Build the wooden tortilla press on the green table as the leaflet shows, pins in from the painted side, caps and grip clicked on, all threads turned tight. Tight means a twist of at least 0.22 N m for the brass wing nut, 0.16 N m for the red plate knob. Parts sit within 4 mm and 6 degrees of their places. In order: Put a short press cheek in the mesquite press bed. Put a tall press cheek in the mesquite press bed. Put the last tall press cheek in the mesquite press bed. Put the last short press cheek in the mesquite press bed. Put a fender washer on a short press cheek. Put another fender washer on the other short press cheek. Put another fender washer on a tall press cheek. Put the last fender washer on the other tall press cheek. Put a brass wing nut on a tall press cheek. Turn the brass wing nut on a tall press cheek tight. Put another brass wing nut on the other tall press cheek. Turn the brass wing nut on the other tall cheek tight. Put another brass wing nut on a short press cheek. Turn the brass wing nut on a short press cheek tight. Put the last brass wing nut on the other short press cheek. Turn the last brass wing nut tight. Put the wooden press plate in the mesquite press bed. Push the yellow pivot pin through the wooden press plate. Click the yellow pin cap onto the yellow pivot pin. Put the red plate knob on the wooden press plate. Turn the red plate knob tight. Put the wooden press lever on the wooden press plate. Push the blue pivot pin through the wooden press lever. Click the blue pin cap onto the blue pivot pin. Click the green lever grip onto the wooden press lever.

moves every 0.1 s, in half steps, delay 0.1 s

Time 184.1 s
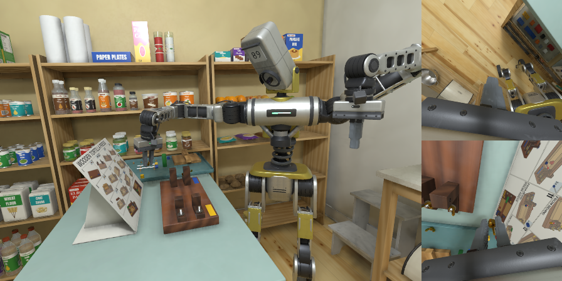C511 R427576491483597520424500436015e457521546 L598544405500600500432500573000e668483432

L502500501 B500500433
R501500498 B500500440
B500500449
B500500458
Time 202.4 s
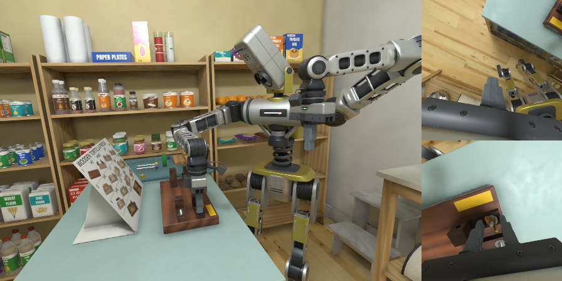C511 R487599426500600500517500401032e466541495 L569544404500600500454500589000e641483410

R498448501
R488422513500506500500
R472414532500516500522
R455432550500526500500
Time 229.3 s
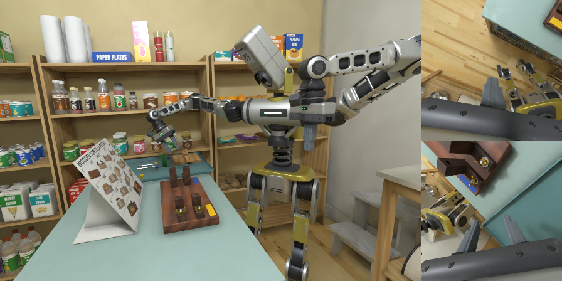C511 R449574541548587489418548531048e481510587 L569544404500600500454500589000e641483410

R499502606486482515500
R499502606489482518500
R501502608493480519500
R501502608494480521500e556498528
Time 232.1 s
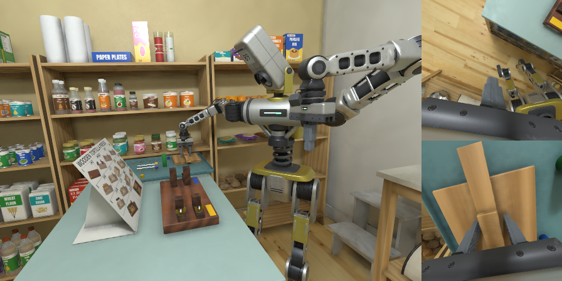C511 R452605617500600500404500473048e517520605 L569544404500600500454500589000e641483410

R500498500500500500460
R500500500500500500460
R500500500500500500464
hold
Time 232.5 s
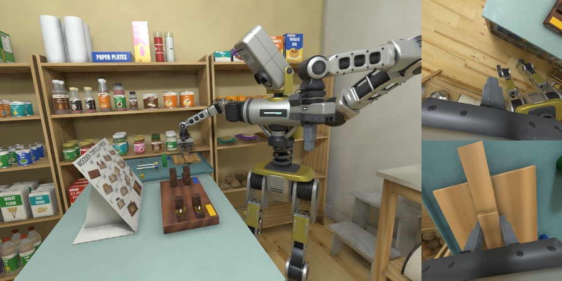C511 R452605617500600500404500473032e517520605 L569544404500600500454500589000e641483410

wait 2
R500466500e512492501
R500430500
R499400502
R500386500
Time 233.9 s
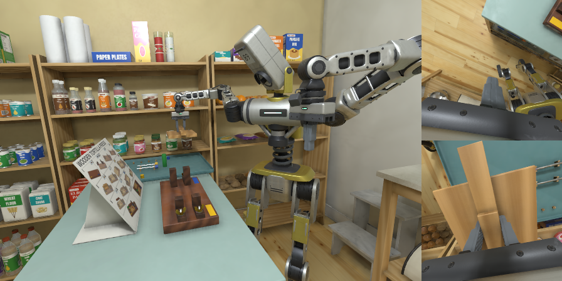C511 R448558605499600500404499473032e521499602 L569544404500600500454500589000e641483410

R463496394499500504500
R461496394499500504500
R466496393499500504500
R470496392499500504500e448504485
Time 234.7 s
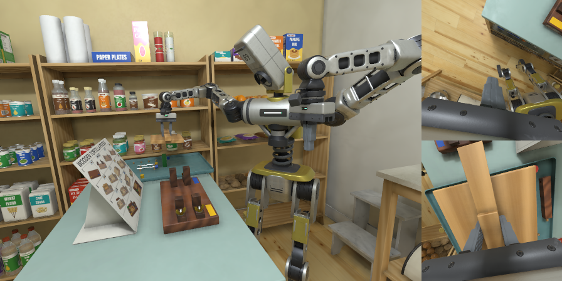C511 R434558559494600499404494474032e500497595 L569544404500600500454500589000e641483410

R510494389499498504500
R516496390499500504500
R526496393499500504500
R534496395499500504500
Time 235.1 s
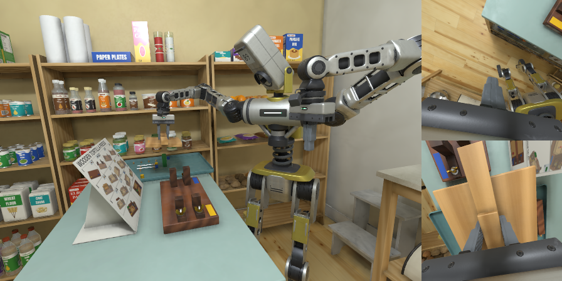C511 R435557535492600498404492474032e489498589 L569544404500600500454500589000e641483410

R542496395497500503500e441538465
R547496399
R547496405498500501500
R547496414499500502500
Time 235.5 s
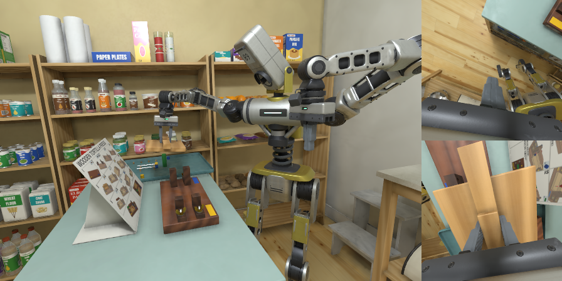C511 R444557513489599497404489474032e476505581 L569544404500600500454500589000e641483410

R542496423
R538498432498500501500
R535496435497500503500e463588411
R538494430e470534415
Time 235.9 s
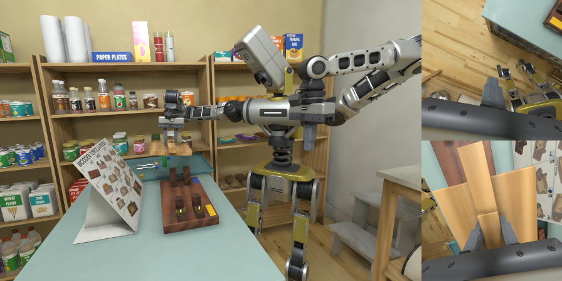C511 R453558496489599497404488475032e462530564 L569544404500600500454500589000e641483410

R542494423e473504418
R547500415499500502500e477494411
R548512412497500503500e484490417
R546526417e489490426
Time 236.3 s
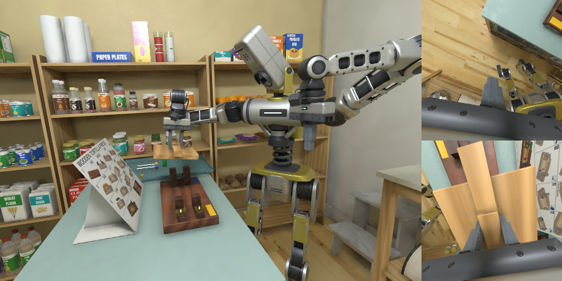C511 R461558480487599497404486475032e456534546 L569544404500600500454500589000e641483410

R536540437e495492451
R524554459499500502500e497494474
R512562479e500502494
R507566491e501512504
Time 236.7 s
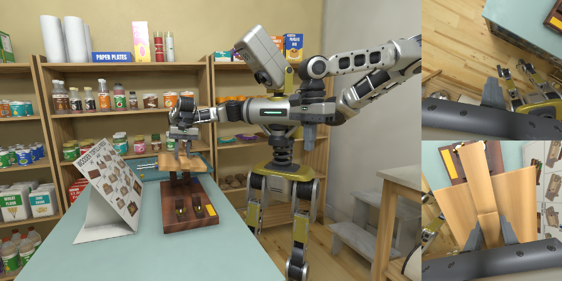C511 R469567466485599496404484475032e455533534 L569544404500600500454500589000e641483410

R503568497e502516509
R502568501
R500558500
R499542502
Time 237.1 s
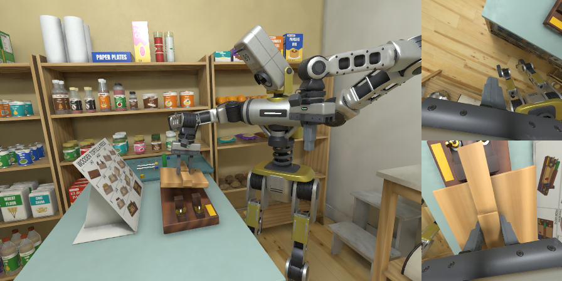C511 R469582464485599496404484475032e455536535 L569544404500600500454500589000e641483410

R499520502
hold
hold
hold
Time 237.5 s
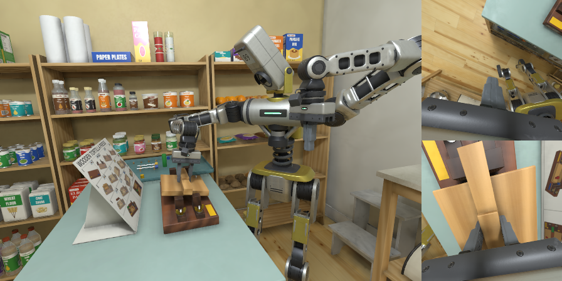C511 R469588465485599496404484475032e456538536 L569544404500600500454500589000e641483410

hold
hold
R500494500
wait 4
R500498500
R501502498
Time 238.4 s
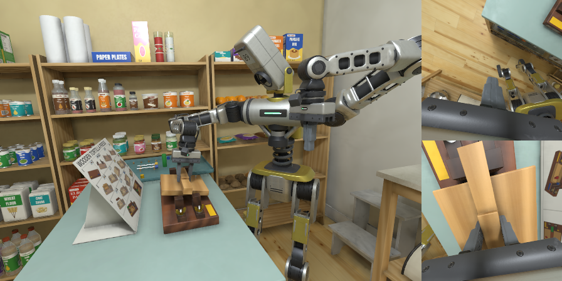C511 R469588465485599496404484475032e456538536 L569544404500600500454500589000e641483410

R500504500
R500504500
R500506500
R502506501
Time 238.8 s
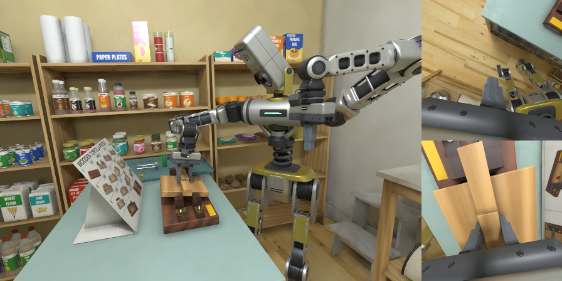C511 R469590464485599496404484475032e456539536 L569544404500600500454500589000e641483410

R504504501
R504498501502500499500
R504498501505500491500
R502498501505498483500
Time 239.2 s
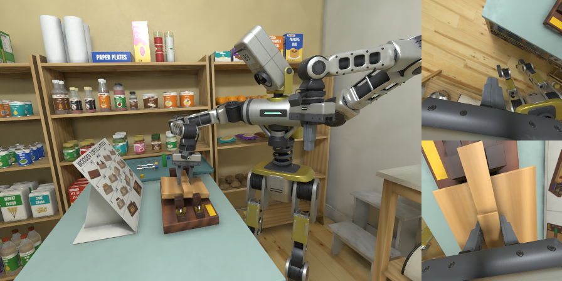C511 R469591465486599497404486475032e456539535 L569544404500600500454500589000e641483410

R502500501503498480500
R502500501505498483500
R500502500
R500506500503500497500
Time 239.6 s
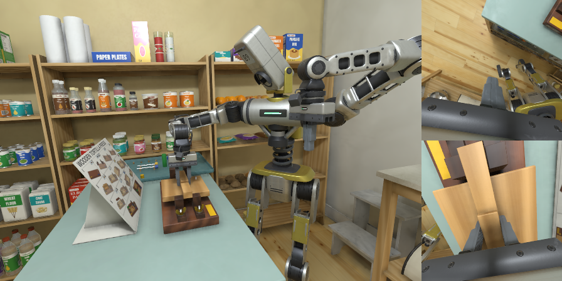C511 R469592464499600500403499475032e456539536 L569544404500600500454500589000e641483410

R500508500
R500506500
R500506500
R500506500
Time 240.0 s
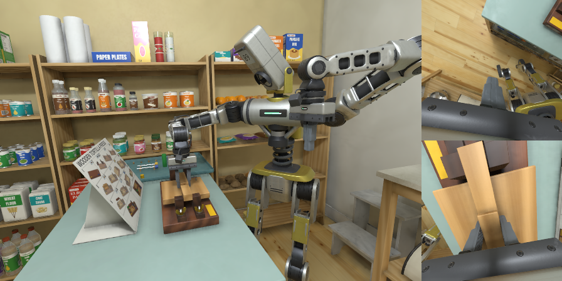C511 R469594464500600501403500475032e456540535 L569544404500600500454500589000e641483410

R500506500
R500506500
R500506500
R500506500
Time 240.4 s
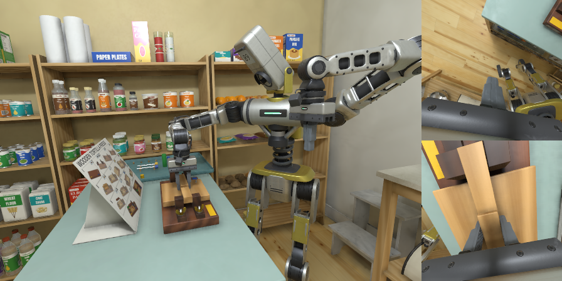C511 R469596464500600501403500475032e456541535 L569544404500600500454500589000e641483410

R502506501
R502504501
hold
R500498500
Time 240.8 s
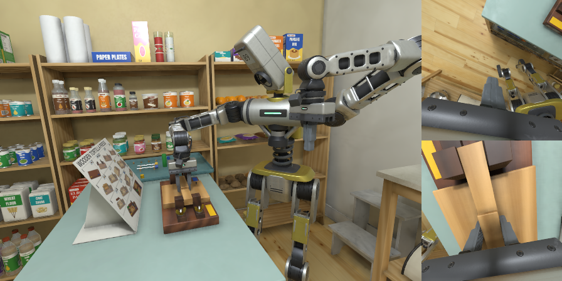C511 R469598464500600500403500475032e457542535 L569544404500600500454500589000e641483410

hold
hold
R500502500500500500514
hold
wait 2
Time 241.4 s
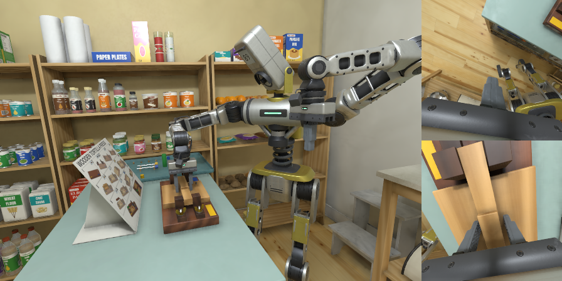C511 R469598464500600500403500475046e457542535 L569544404500600500454500589000e641483410

R499494502
R499466502
R498436508500502500500
R489418524500508500500
R476420547500516500492
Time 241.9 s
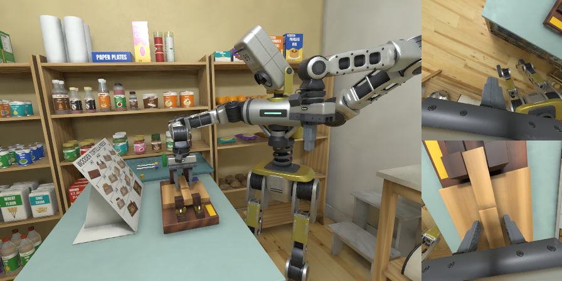C511 R469591465500600500403500475046e456539536 L569544404500600500454500589000e641483410

R464442571500526500500
R457470588500532500500
R455490595500534500500
R452498597500534500500
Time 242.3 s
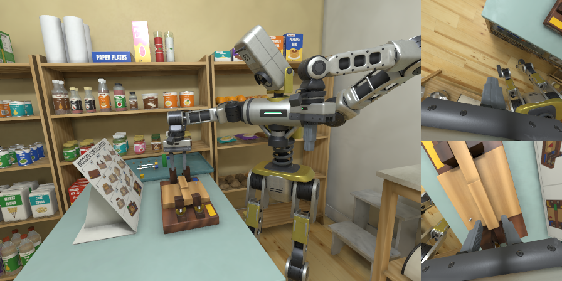C511 R462579479500600500400500492038e457532550 L569544404500600500454500589000e641483410

R452500597500534500500
R452500597502534499500
R452500597502534499500
R453500595500536500500
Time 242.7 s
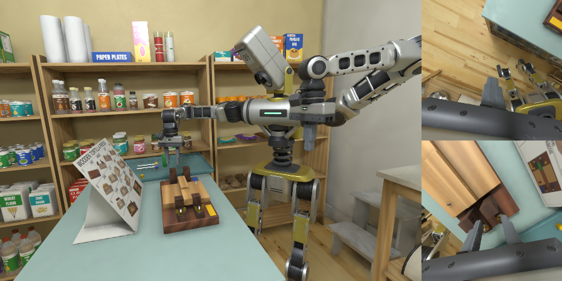C511 R452579500500600500402500517038e465524571 L569544404500600500454500589000e641483410

R452500597500536500500
R452500597500534500500
R452500597500534500500e546476544
R452500597502534501500e540486536
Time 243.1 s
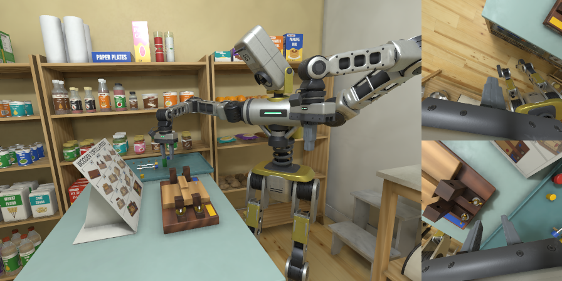C511 R442579520500600500409501542038e476515583 L569544404500600500454500589000e641483410

R452498597502534501500
R452500597499536502500
R452500597499536502500
R452500597500534500500
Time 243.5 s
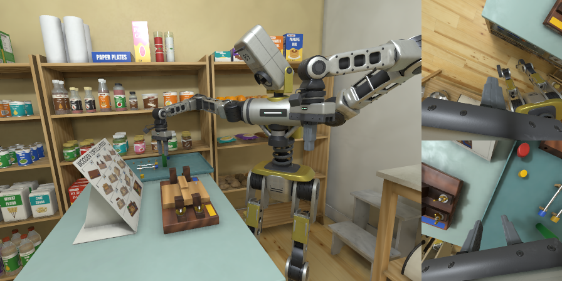C511 R432579541500600500423500564038e484512590 L569544404500600500454500589000e641483410

R453500595502534501500
R453500595502534501500
R454498597500534500500e496506499
R454502597500534500500e494514498
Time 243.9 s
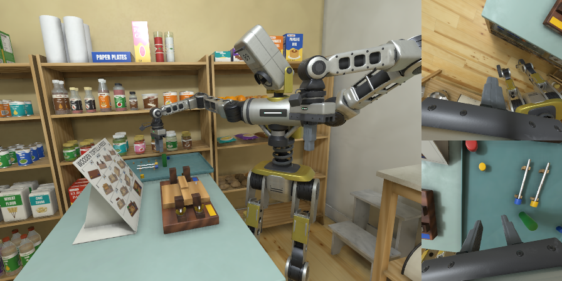C511 R422579561500600500442500582038e486510591 L569544404500600500454500589000e641483410

R453508595502534501500
R454518589502532501500
R463534573502528501500
R473550553501520502500
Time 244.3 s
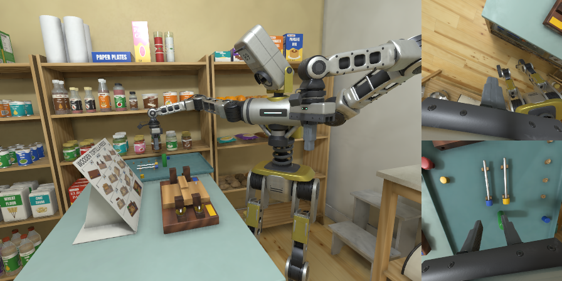C511 R412580582501600500464500593038e483513589 L569544404500600500454500589000e641483410

R483562531499512502500
R489564516500506500500
R494558507
R499546502
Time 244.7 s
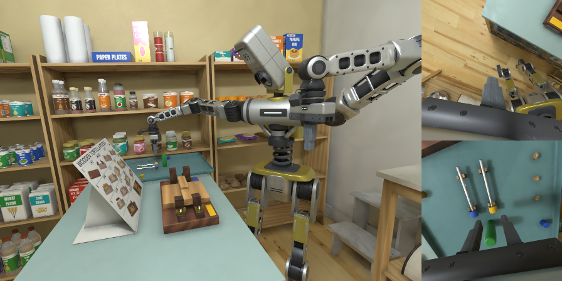C511 R408592590500600499475501597038e477518585 L569544404500600500454500589000e641483410

R502524501
R500508500
hold
hold
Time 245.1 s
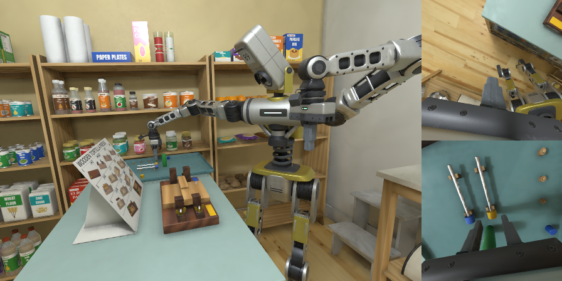C511 R408599590500600500475500597038e476519584 L569544404500600500454500589000e641483410

hold
R500502500
R500514500
R502528501
R502536501
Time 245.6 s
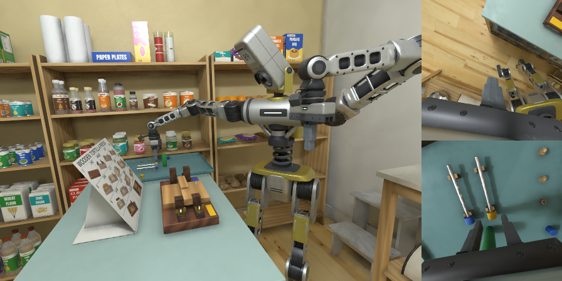C511 R408600590500600500475500597038e475520583 L569544404500600500454500589000e641483410

R500536500
R498532499
R500526500
R500516500
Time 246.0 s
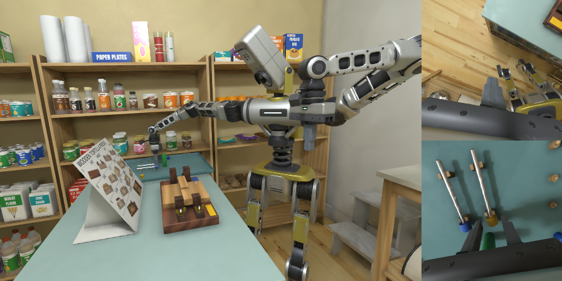C511 R408607590500600500475500597038e473522581 L569544404500600500454500589000e641483410

hold
hold
R500500500499498502462
hold
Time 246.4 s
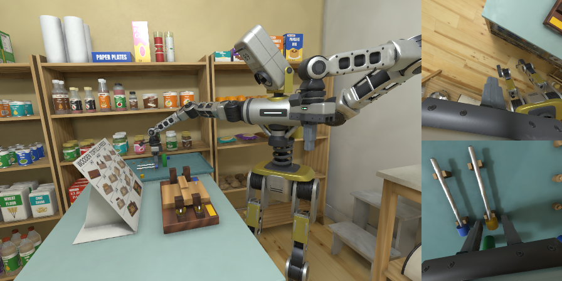C511 R408609590500600500475500597038e472523580 L569544404500600500454500589000e641483410

R500500500500500500500
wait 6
R500502500
hold
hold
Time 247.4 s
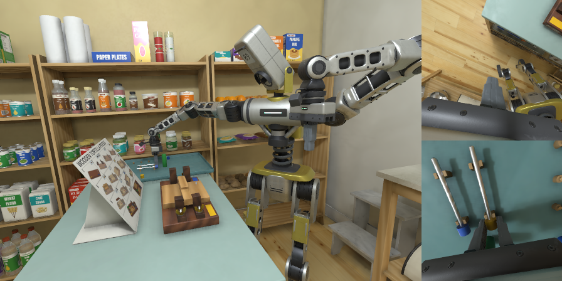C511 R408609590499600500474500597021e472522580 L569544404500600500454500589000e641483410

R500468500
R501432498e525484528
R503400490496498501500
R504390470488496505500
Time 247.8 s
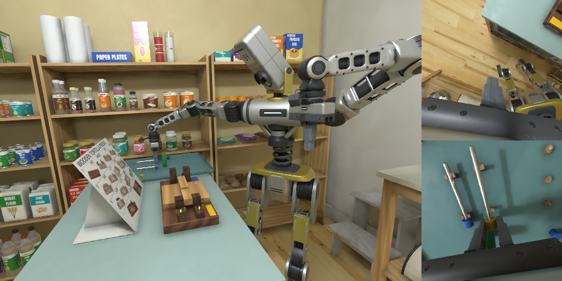C511 R408600590500600500474500597021e475520583 L569544404500600500454500589000e641483410

R506404433472492511500
R511432395458488515500
R511462370448484521500e544510535
R514482361444482524500e541528532
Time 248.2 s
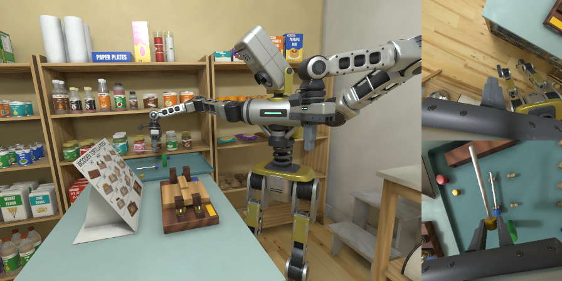C511 R410582574491597478466518592021e484515591 L569544404500600500454500589000e641483410

R517490357444486524500
R521490358444490524500
R527486360444494522500
R532482364447500518500
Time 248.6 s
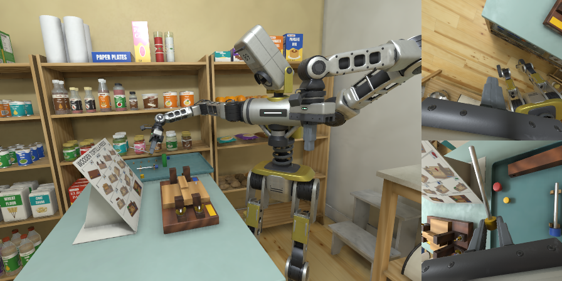C511 R413579544479578440452545575021e492521597 L569544404500600500454500589000e641483410

R537478367449504511500e524546511
R542474371448508506500e517554505
R548472372451510499500e512548501
R555474378456510494500
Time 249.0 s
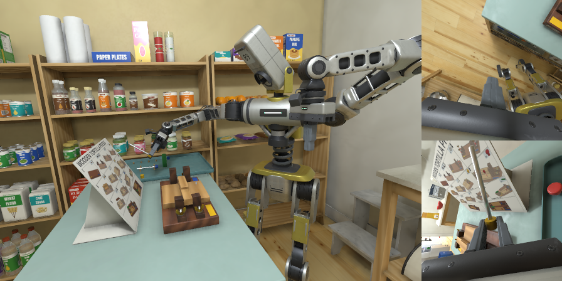C511 R421574516471549418451566557021e497530599 L569544404500600500454500589000e641483410

R560478382462512487500
R563482385467514483500
R568488390475514476500
R573492396483514472500
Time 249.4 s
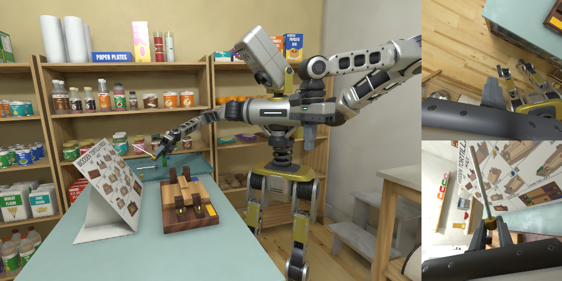C511 R434570491467530410463583541021e495536597 L569544404500600500454500589000e641483410

R579498402492514469500
R585504405499512466500
R591512411509510467500
R595516421519506470500
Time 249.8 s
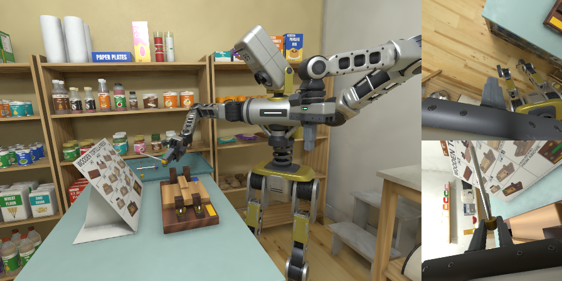C511 R451570470466534412488591540021e479525587 L569544404500600500454500589000e641483410

R602524431531502469500
R607528438539496472500
R613530446549492474500e433518367
R616528456556488478500
